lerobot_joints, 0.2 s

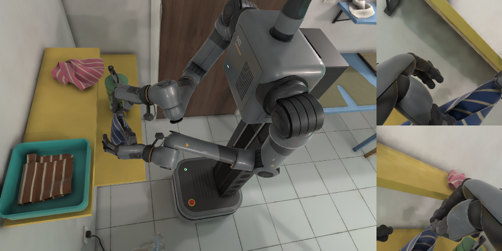R joints 21 6 -52 108 -40 -102 81, 526 -19 357, 40 -6 -92, 77 -53 37, 0, tips 19 41 124, 24 51 125, 6 39 120, -14 43 56. L joints -15 3 -25 109 24 -14 57, 538 23 262, 43 -89 -18, -90 -43 0, 62, tips 17 -8 124, 27 -86 125, 6 -86 125, -13 -40 67. Torso joints 817. Base. Camera 456 503 1026, -21 -53 -82, -97 18 14
{"right_j1.pos": 21.1, "right_j2.pos": 6.2, "right_j3.pos": -52.0, "right_j4.pos": 107.6, "right_j5.pos": -39.6, "right_j6.pos": -101.7, "right_j7.pos": 80.6, "right_grip.pos": 0, "right_thumb_x.pos": 18.6, "right_thumb_y.pos": 40.9, "right_thumb_z.pos": 123.9, "right_index_x.pos": 23.8, "right_index_y.pos": 50.9, "right_index_z.pos": 125.0, "right_middle_x.pos": 5.6, "right_middle_y.pos": 39.1, "right_middle_z.pos": 120.0, "right_ring_x.pos": -13.5, "right_ring_y.pos": 42.7, "right_ring_z.pos": 56.1, "left_j1.pos": -15.0, "left_j2.pos": 2.9, "left_j3.pos": -25.3, "left_j4.pos": 108.5, "left_j5.pos": 24.1, "left_j6.pos": -13.8, "left_j7.pos": 56.5, "left_grip.pos": 64, "left_thumb_x.pos": 16.6, "left_thumb_y.pos": -7.8, "left_thumb_z.pos": 123.8, "left_index_x.pos": 27.1, "left_index_y.pos": -85.7, "left_index_z.pos": 125.0, "left_middle_x.pos": 5.6, "left_middle_y.pos": -86.1, "left_middle_z.pos": 124.9, "left_ring_x.pos": -13.1, "left_ring_y.pos": -40.1, "left_ring_z.pos": 66.7, "t1.pos": 817.2, "forward.pos": 0.0, "left.pos": 0.0, "turn_left.pos": 0.0}

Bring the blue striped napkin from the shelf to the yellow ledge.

{"right_j1.pos": 21.1, "right_j2.pos": 6.2, "right_j3.pos": -52.0, "right_j4.pos": 107.6, "right_j5.pos": -39.6, "right_j6.pos": -101.7, "right_j7.pos": 80.6, "right_grip.pos": 0, "right_thumb_x.pos": 20.9, "right_thumb_y.pos": 71.3, "right_thumb_z.pos": 108.9, "right_index_x.pos": 22.7, "right_index_y.pos": 31.9, "right_index_z.pos": 116.7, "right_middle_x.pos": 5.6, "right_middle_y.pos": 33.4, "right_middle_z.pos": 116.1, "right_ring_x.pos": -13.4, "right_ring_y.pos": 42.7, "right_ring_z.pos": 56.0, "left_j1.pos": -14.0, "left_j2.pos": 2.0, "left_j3.pos": -25.0, "left_j4.pos": 107.5, "left_j5.pos": 23.8, "left_j6.pos": -14.0, "left_j7.pos": 56.4, "left_grip.pos": 65, "left_thumb_x.pos": 16.7, "left_thumb_y.pos": -7.6, "left_thumb_z.pos": 123.8, "left_index_x.pos": 27.5, "left_index_y.pos": -85.9, "left_index_z.pos": 125.0, "left_middle_x.pos": 5.6, "left_middle_y.pos": -86.3, "left_middle_z.pos": 124.9, "left_ring_x.pos": -13.3, "left_ring_y.pos": -40.1, "left_ring_z.pos": 66.8, "t1.pos": 817.2, "forward.pos": 0.0, "left.pos": 0.0, "turn_left.pos": 0.0}
